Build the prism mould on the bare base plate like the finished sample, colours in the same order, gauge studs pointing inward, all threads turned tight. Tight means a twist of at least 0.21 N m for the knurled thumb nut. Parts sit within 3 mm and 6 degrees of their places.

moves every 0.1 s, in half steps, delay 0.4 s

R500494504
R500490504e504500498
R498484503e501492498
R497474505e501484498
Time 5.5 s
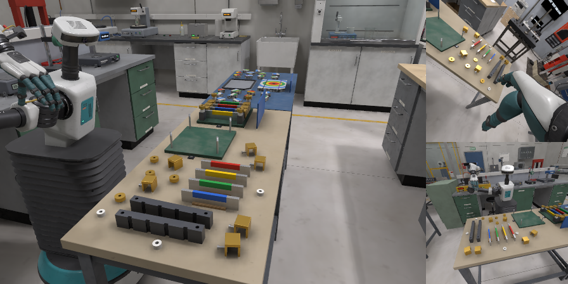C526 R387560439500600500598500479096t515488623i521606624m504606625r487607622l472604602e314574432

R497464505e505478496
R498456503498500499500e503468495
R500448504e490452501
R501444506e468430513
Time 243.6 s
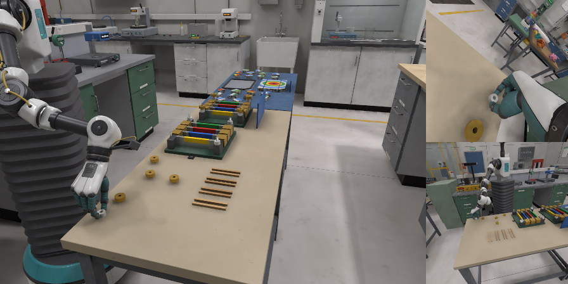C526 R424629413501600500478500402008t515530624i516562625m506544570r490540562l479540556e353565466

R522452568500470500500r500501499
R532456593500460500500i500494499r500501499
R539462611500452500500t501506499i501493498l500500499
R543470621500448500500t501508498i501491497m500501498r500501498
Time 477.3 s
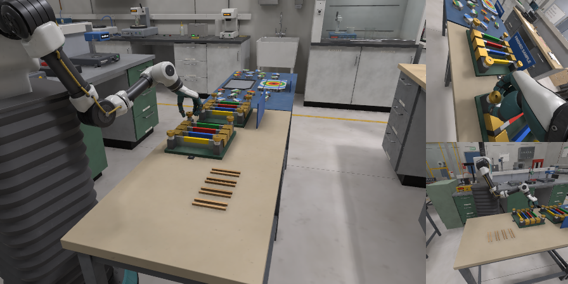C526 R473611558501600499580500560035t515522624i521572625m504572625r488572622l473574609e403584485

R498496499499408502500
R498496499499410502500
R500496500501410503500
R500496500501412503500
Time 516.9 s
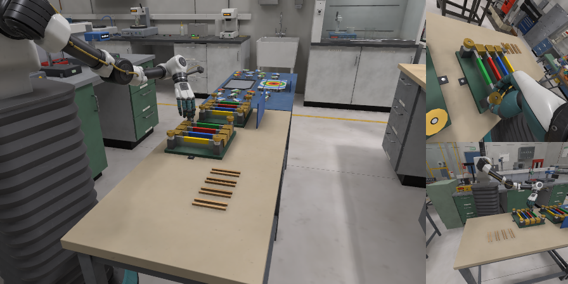C526 R473612559501600499537499407027t515526625i522568626m504567625r488562621l473564609e411557521

R498498499500400500500i499500500
R498498499498400499500r500503500
R497496498498400499500
R497496498500400500500
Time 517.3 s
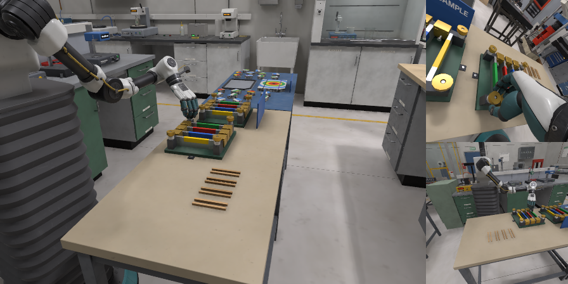C526 R473612558500600500582500442034t514522624i522572625m504571625r488567621l473570609e402572510

R497496498500400500500
R498498499500398500500
R498498499502398501500
R498496499502398501500
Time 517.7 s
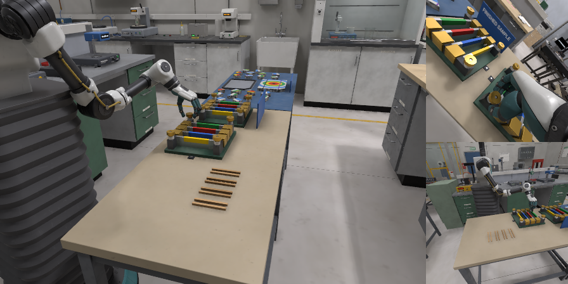C526 R473613558500600499600500509034t515522624i521571625m504571625r487572621l473574609e398581496

R497496498500412500500
R498496499500448500500
hold
hold
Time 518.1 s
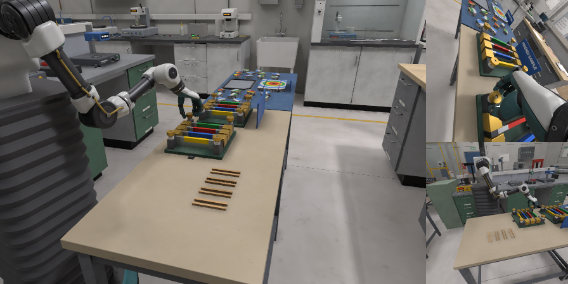C526 R473613558500600499570500572034t515522624i521572625m504571625r487572621l473574609e406584482

hold
Rt500502500i500497500m500498500r500498500l500497500
Rt500510500i500490500m500495500r500490500l500494500
Ri500498500
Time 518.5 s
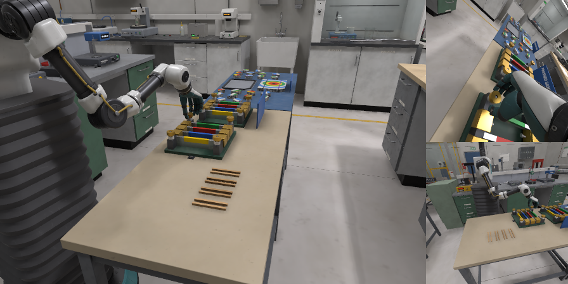C526 R473612558501600500535500594035t515522624i521572625m504571625r487572621l473574609e415582476

Rt500504500i500501499m500495500r500495500l500495500
R497498498t501505498i499493498m500498499r500497500l500495500
Rt502519494i499484496m500495498
Rt503526491i499480495m500492497
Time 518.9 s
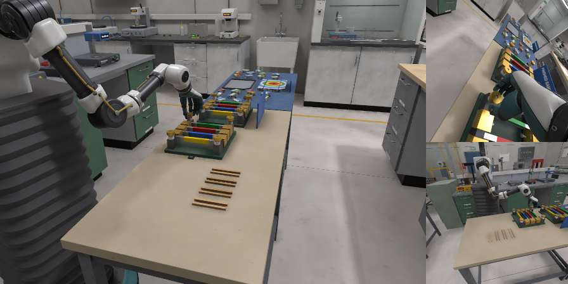C526 R473612558501600500535500594030t515525624i521570626m504569625r487569621l473571609e415582476

R496498500500504500500t503528489i499479494m501491497
R496498500500522500500t502524491i499482495m501493497
R496498500500542500500t503524491i499481495
R496498500500554500500t504528489i499479494m500492497
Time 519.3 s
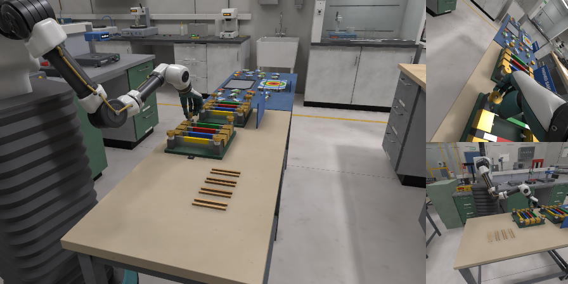C526 R473612558501600500536500593024t515529624i521569625m504568625r487562621l473564609e415582476

R497498501500552500500t506531487i499477493m500491497
R498498499500534500500t508532485i498477491m500490496
R498498499498514499500t510531486i498478492
Rt511529488i498479493
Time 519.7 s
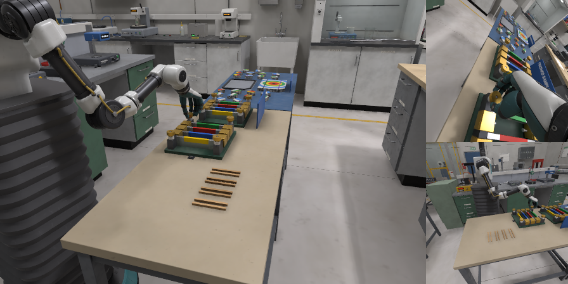C526 R473612558500600500549500587022t513530623i521569626m504567625r487561621l473564609e412583478

Rm501491497
Rt511528488
R498496499500508500500t511527489i497480493m501492497
R498498499500524500500t511526490i497481494
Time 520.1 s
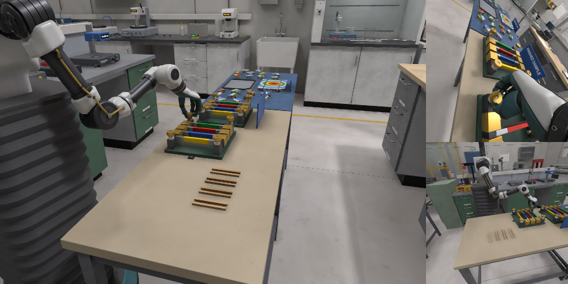C526 R472613558500600501569499573021t510531623i522567626m503567625r487561621l473564609e406584481

R497498501500536500500t510525490m500493498
R497496501500540500500t510525490
R497496501500532500500
hold
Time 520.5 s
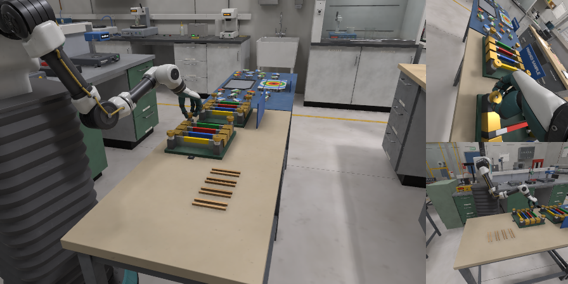C526 R473612558500600500570499572021t511531623i523568626m504566625r487561621l473564609e406584481

R498498499498506499500
Rt511524491
hold
R497496501499502502500
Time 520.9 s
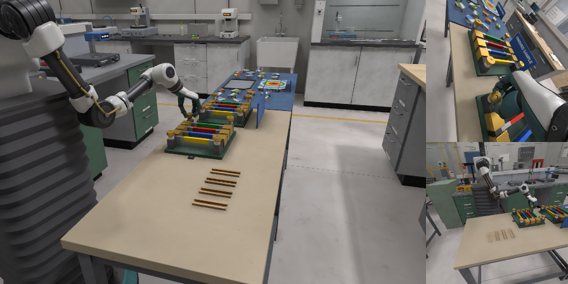C526 R473612558500600501585499553021t512531623i522568626m503566625r487561621l473564609e402584486

R497498501499516502500
R497498501500532500500
R497496501500540500500
R497496501500538500500
